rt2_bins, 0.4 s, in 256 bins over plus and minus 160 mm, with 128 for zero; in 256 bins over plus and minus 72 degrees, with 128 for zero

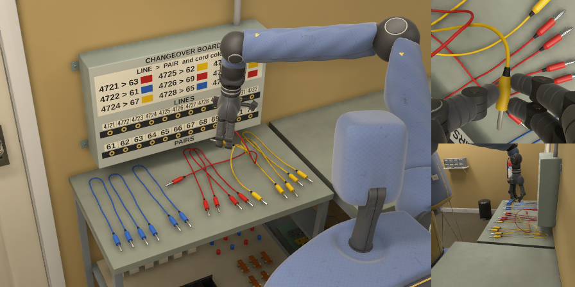R 846 -183 168, 3 3 -100, -79 62 0, 9, tips 0 -15 176, 15 17 178, -15 15 178. Base. Camera -484 616 1312, 69 -40 -60, -48 -88 3

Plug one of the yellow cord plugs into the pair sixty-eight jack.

0 148 136 123 128 128 72 255 128 128 128 128 128 128 128 128 128 128 128 128
